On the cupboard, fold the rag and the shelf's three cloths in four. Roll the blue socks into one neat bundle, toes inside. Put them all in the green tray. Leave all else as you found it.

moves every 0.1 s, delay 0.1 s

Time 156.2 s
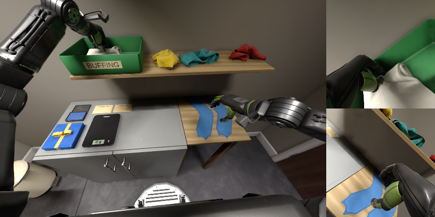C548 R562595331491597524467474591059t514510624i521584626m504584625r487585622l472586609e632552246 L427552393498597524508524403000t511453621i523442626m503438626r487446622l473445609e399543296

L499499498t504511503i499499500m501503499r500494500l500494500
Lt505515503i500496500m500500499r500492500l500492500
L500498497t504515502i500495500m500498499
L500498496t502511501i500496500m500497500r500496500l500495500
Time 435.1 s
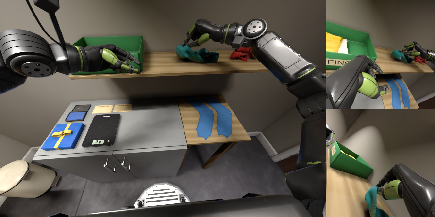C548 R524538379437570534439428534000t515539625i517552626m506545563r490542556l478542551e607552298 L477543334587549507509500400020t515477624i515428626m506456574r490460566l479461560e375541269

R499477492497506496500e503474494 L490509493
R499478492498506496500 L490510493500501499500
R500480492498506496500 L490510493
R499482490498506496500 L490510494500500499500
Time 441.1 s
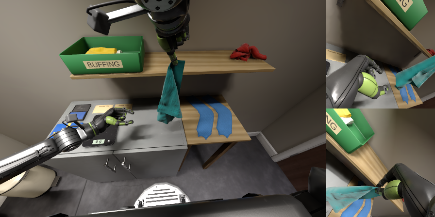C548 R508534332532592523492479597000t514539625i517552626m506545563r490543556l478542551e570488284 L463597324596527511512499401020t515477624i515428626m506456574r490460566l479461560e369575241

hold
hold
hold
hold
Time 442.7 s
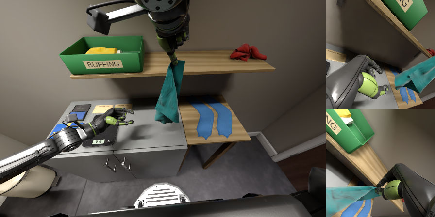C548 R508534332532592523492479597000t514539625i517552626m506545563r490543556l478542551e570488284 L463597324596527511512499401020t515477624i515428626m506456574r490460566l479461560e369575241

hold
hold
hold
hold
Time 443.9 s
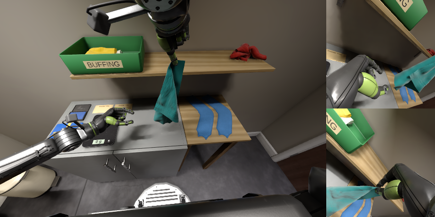C548 R508534332532592523492479597000t514539625i517552626m506545563r490543556l478542551e570488284 L463597324596527511512499401020t515477624i515428626m506456574r490460566l479461560e369575241

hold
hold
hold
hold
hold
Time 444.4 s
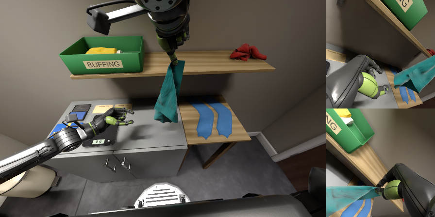C548 R508534332532592523492479597000t514539625i517552626m506545563r490543556l478542551e570488284 L463597324596527511512499401020t515477624i515428626m506456574r490460566l479461560e369575241

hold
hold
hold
L504497500501501499500
L507494501501503497500t500499500i500501500
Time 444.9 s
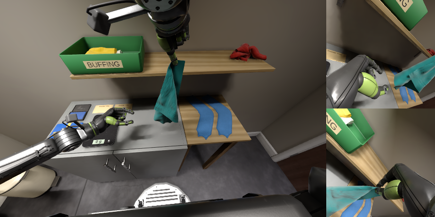C548 R508534332532592523492479597000t514539625i517552626m506545563r490543556l478542551e570488284 L463597324596527511512499401020t515477624i515428626m506456574r490460566l479461560e369575241

L511491502500506495500t500495499i500506499m500500499r500500499l500500499
L514488503500507493500t500499500i500501500m499500500r500500501
L517486505500508492500t500496499i500504499r500501500
L519486504500509492500t500501500i500499500m500500501r500500501e505492526
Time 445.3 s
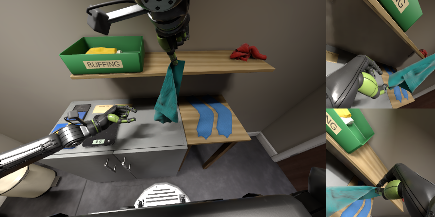C548 R508534332532592523492479597000t514539625i517552626m506545563r490543556l478542551e570488284 L467593325598519504504499400016t515475624i515431625m506457574r490460565l479461559e369571248

L520486504501509493500e506498523
R501499498 L520488503500508493500t500499501i500502501e508500523
L518490503500506494500t500497500i500503500m500500499r500500499
L516493502500504496500t500498500m500499500r500500499
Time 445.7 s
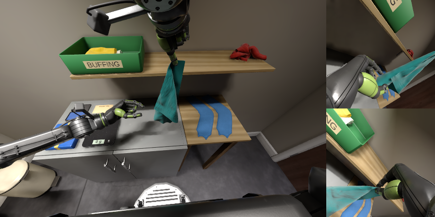C548 R508534331532592523492479597000t514539625i517552626m506545563r490543556l478542551e570488284 L475588327599507491491500400016t515475624i515431625m506457574r490460566l479461559e372569258

L514496500m500499500r499500500l500500501
L513498499m500500501r500500501
L513499498
L513499498
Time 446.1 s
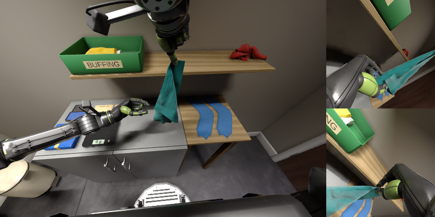C548 R508534331532592523492479597000t514539625i517552626m506545563r490543556l478542551e570488284 L481586327599504487487500401013t515473624i516434625m506456574r490460566l479461560e374572263

L512499498
L511499498
L511499497
L511499497
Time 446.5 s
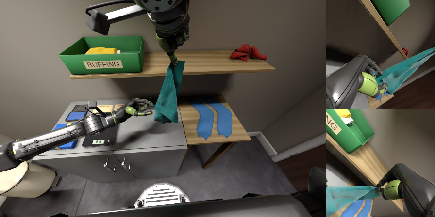C548 R508534331532592523492479597000t514539625i517552626m506545563r490543556l478542551e570488284 L486586327599504487487500401013t515473624i516434625m506456575r490460567l479461560e376576265

L509499497
L507499498
L506498499
L505499498
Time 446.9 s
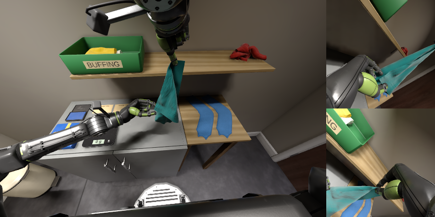C548 R508534331532592523492479597000t514539625i517552626m506545563r490543556l478542551e570488284 L489586326599504488488500401013t515473624i516434625m506456575r490460567l479461560e378580266

hold
L501499499
hold
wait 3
L504499500t500496500i500504500
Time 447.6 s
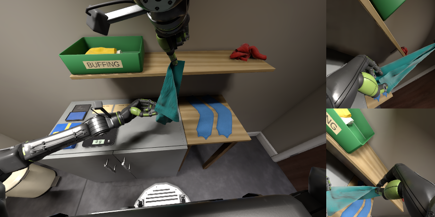C548 R508534331532592523492479597000t514539625i517552626m506545563r490543556l478542551e570488284 L490586326599504488488500401013t515473624i516434625m506456575r490460567l479461560e379581266

L506500500
L505500500t500496500i500504500
Lt500496500i500504500
Lt500496500i500504500
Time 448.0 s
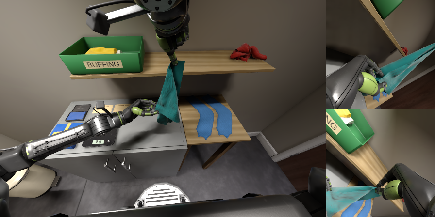C548 R508534331532592523492479597000t514539625i517552626m506545563r490543556l478542551e570488284 L492586327599504488488500401006t515468624i516438625m506456575r490460567l479461560e380582267

Lt499496500i500504500
Lt500496500i501504500
Lt500496500i501504500
Lt500496500i500504500
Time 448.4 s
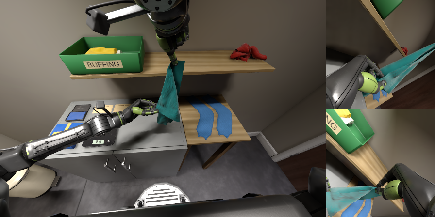C548 R508534331532592523492479597000t514539625i517552626m506545563r490543556l478542551e570488284 L492586327599504488488500401000t515464624i516443625m506456575r490460567l479461560e380582267

Lt500496500i500504500
Lt500496500i500505500
Lt500495500i501505499
Lt500494500i501506499
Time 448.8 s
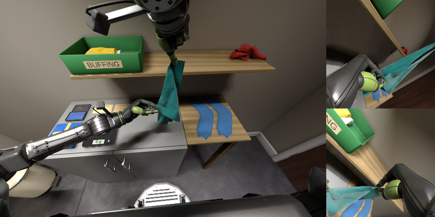C548 R508534331532592523492479597000t514539625i517552626m506545563r490543556l478542551e570488284 L492586327599504488488500401000t515461625i516446626m506456575r490460567l479461560e380582267

Lt500493499i501506498
Lt501494498i501506498m500500499r500500499l500500499
Lt501490496i502511496m500500497r500500498l500499498
Lt502486495i503515495r500500497l501500497
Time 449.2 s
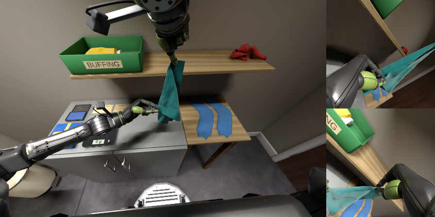C548 R508534331532592523492479597000t514539625i517552626m506545563r490543556l478542551e570488284 L492586327599504488488500401000t515460625i516446626m506456574r490460566l479461559e380582267

Li502515495m500500497r500500497l501499497
Lt501485495m500500497r500500497
Lm500500497r500500497l501500498
Lm500500497r500500497l500500498
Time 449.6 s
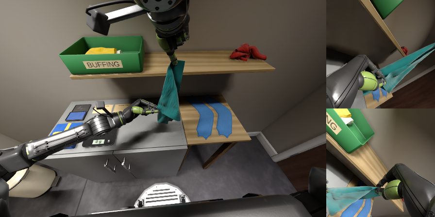C548 R508534331532592523492479597000t514539625i517552626m506545563r490543556l478542551e570488284 L492586327599504488488500401000t514461626i516448626m506456570r490460563l479460556e380582267

Lm500500497r500500497l500500498
Lm500500497r500500497l500500498
Lm500500497r500499497l500499498
Lm500500497l500499498
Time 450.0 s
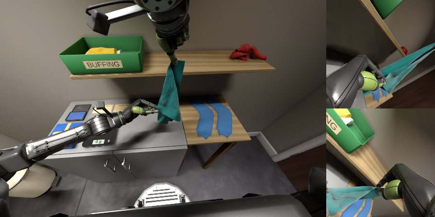C548 R508534331532592523492479597000t514539625i517552626m506545563r490543556l478542551e570488284 L492586327599504488488500401000t514461626i516448626m506456566r491460559l479460553e380582267

hold
L500499499m500499498r499499499l500499499
R502501499499500501500 L498498499501500502500
R504503499499500502500 L494497498501499505500r500499499
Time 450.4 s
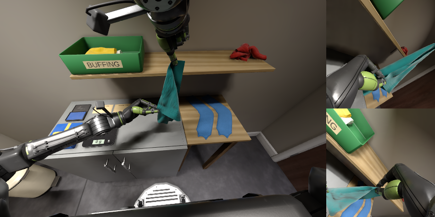C548 R508534331532592523492479597000t514539625i517552626m506545563r490543556l478542551e570488284 L492586327599504488488500401000t514461626i516448626m506456563r490459557l478459552e380582267

R505506498499500503500 L490496498500498508500r500499499
R506507498499500504500 L487496498500498510500
R506509498498499505500 L486495498501498512500r500499499
R506510499498499505500 L485495498501498512500
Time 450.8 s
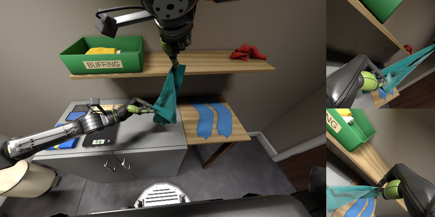C548 R509537331528594521493480598000t514539625i517552626m506545563r490543556l478542551e573489285 L487585326598515490490500401000t514461626i516448626m506455563r490458556l478458551e376574265

R506509499498500504500 L486495498501498512500
R506508499498500504500 L488495498501498511500
R505508498498499504500 L489495498501498510500
R504508498498499504500 L490495498501499510500
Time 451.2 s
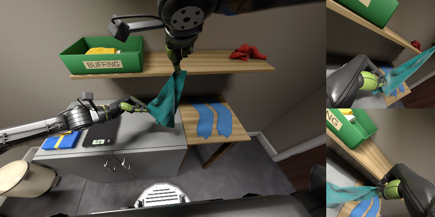C548 R511542331521596518493483598000t514539625i517552626m506545563r490543556l478542551e578492286 L480584326594533494494499400000t514461626i516448626m506455563r490457556l478458551e372560263

R503509498499500503500 L491494499500499510500
R504509499499500503500 L491494499500498509500
R504509499498499504500 L492494498501498509500e498480495
R503509498498499504500 L492494498501499510500e498480495
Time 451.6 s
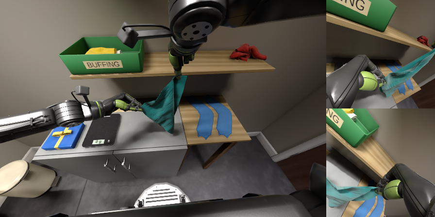C548 R512547331516597516493485599000t514539625i517552626m506545563r490543556l478542551e582495287 L475583326589546496496499400000t514461626i516448626m506455563r490457556l478458551e370551261

R503509498499500504500 L491493498501498510500e499485494
R503511498499500504500 L491494498500498511500
R502512498498499504500 L491492498500498512500
R502513498497499504500 L490491498501498512500
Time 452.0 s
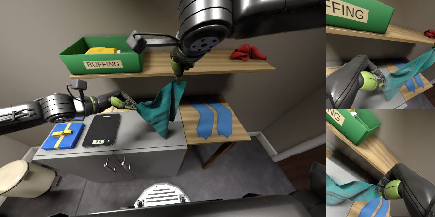C548 R512551330510599514493487599000t514539625i517552626m506545563r490543556l478542551e585498289 L470581325580560499499500400000t514461626i516448626m506455563r490457556l478458551e370543258

R502514499498500505500 L489491498501498513500
R501514498498500505500e507507502 L490491498501498513500
R501514498498499505500e507507502 L492491499501498513500
R502514498498499505500 L492491499501497512500
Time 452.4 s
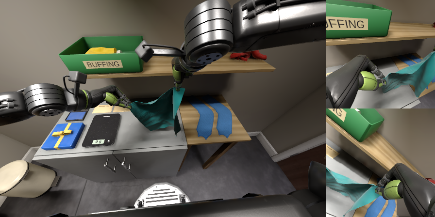C548 R512558330503599510493490599000t514539625i517552626m506545563r490543556l478542551e588501290 L465578325567574502502501400000t514461626i516448626m506455563r490457556l478458551e370539256

R502514498498499505500 L493490499501497512500
R500515498498500505500 L493490498501498512500
R499515498498500505500 L494490498501498512500
R498514498498499504500 L494491499500498512500
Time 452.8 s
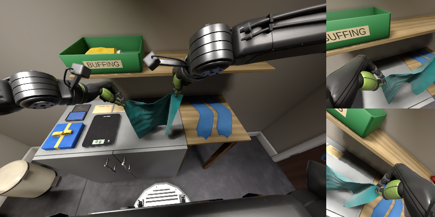C548 R512565330496600507493493599000t514539625i517552626m506545563r490543556l478542551e591506292 L460575325553585506505503400000t514461626i516448626m506455563r490457556l478458551e371534257

R498513498498499504500 L495491499500498511500
R499511498499500504500 L496492499501498509500
R500507498499500503500 L498495498501499506500
R500503498 L499496498500499504500
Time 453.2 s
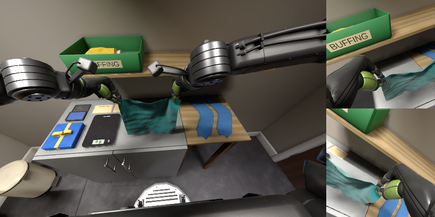C548 R511571329490599505492495600000t514539625i517552626m506545563r490543556l478542551e593510294 L458572325539592508507505400000t514461626i516448626m506455563r490457556l478458551e373529259

hold
L501499499500500500500
hold
hold
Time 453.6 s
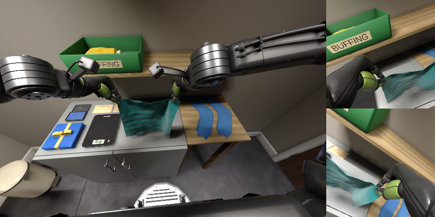C548 R510571329489599504492495600000t514539625i517552626m506545563r490543556l478542551e593511295 L457572325537593508508505400000t514461626i516448626m506455563r490457556l478458551e374528260

hold
hold
hold
hold
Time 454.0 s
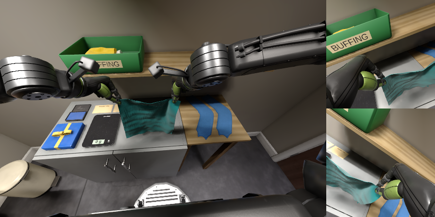C548 R510571329489599504492495600000t514539625i517552626m506545563r490543556l478542551e593511295 L457572325537593508508505400000t514461626i516448626m506455563r490457556l478458551e374528260

hold
hold
hold
hold
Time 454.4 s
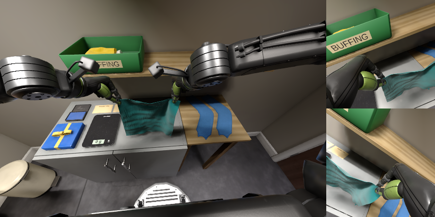C548 R510571329489599504492495600000t514539625i517552626m506545563r490543556l478542551e593511295 L457572325537593508508505400000t514461626i516448626m506455563r490457556l478458551e374528260

hold
R501500499
hold
hold
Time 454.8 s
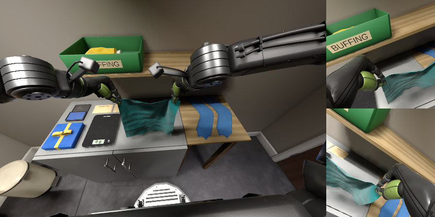C548 R510572329489599504492495600000t514539625i517552626m506545563r490543556l478542551e593511295 L457572325537593508508505400000t514461626i516448626m506455563r490457556l478458551e374528260

hold
hold
hold
hold
R501499498500500499500 L500499498
